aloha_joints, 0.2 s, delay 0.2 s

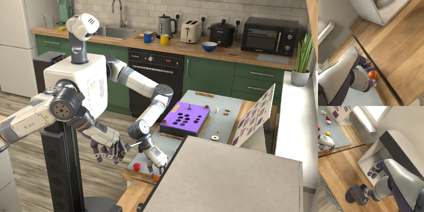R joints 94 96 -63 105 104 -84 -8, 420 -479 318, 0 0 -100, 94 35 0, 35, tips 15 22 124, 23 72 126, 6 72 125, -10 41 66, -21 39 60. L joints 72 -3 -93 90 35 -82 82, 484 -175 23, 0 0 -100, -97 26 0, 17, tips 15 -31 124, 24 -64 125, 6 -64 125, -10 -40 65, -21 -39 58. Torso joints 701. Camera 795 -1181 897, -26 85 -45, 95 31 2
[1.251, -0.056, -1.623, 1.573, 0.612, -1.433, 1.438, 0.18, 0.015, -0.031, 0.124, 0.024, -0.064, 0.125, 0.006, -0.064, 0.125, -0.010, -0.040, 0.065, -0.021, -0.039, 0.058, 1.643, 1.668, -1.099, 1.833, 1.807, -1.458, -0.135, 0.36, 0.015, 0.022, 0.124, 0.023, 0.072, 0.126, 0.006, 0.072, 0.125, -0.010, 0.041, 0.066, -0.021, 0.039, 0.060, 0.701]

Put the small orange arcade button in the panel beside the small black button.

[1.275, -0.045, -1.599, 1.600, 0.637, -1.458, 1.429, 0.01, 0.017, -0.050, 0.118, 0.022, -0.053, 0.122, 0.005, -0.054, 0.121, -0.010, -0.040, 0.061, -0.020, -0.039, 0.055, 1.643, 1.668, -1.098, 1.833, 1.807, -1.458, -0.135, 0.37, 0.016, 0.021, 0.125, 0.024, 0.073, 0.126, 0.006, 0.072, 0.125, -0.010, 0.041, 0.065, -0.021, 0.039, 0.060, 0.701]
